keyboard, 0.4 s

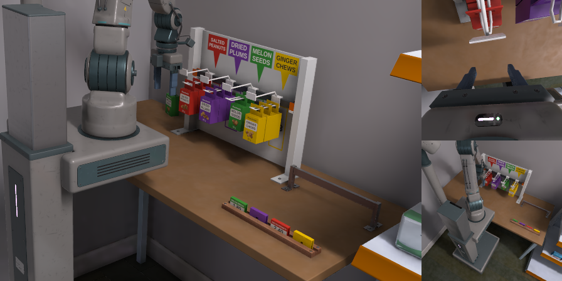R -107 498 1709, 1 100 -1, 64 -1 -76, 72. Base. Camera 707, 3 36 93, 100 -8 0

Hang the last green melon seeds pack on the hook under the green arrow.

> a43 f11 w75 e3
